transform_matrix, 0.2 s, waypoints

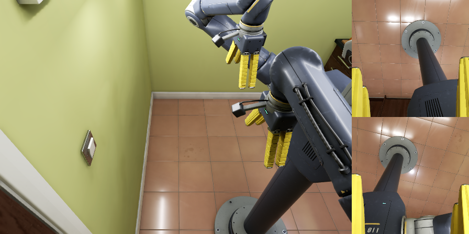R 312 -191 1403, 0 0 -100, -19 -98 0, 110. L 362 48 1354, 0 0 -100, -19 -98 0, 110. Camera 700 323 1850, -22 -65 -73, -95 31 0
right matrix: 0.982 -0.187 0.000 0.312 -0.187 -0.982 0.000 -0.191 0.000 0.000 -1.000 1.403; gripper: 0.110
left matrix: 0.983 -0.185 -0.001 0.362 -0.185 -0.983 -0.002 0.048 -0.001 0.002 -1.000 1.354; gripper: 0.110

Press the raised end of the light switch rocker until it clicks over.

right matrix: 0.982 -0.187 0.000 0.311 -0.187 -0.982 0.000 -0.191 0.000 0.000 -1.000 1.403
left matrix: 0.980 -0.194 0.032 0.378 -0.194 -0.981 -0.013 0.041 0.034 0.007 -0.999 1.353; gripper: 0.070
